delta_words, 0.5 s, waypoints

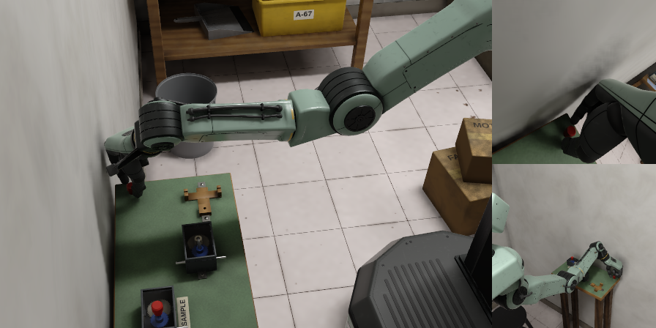R -236 907 882, 0 100 0, -62 0 78, 14, tips 19 33 149, 21 80 150, 8 52 89, -13 49 80. Base. Camera 932, 0 69 72, 100 0 0

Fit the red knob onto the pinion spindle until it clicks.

R right 1 up 1 tipaway 0 close 10t500507500i500493500m500500500r500500500 B500500500
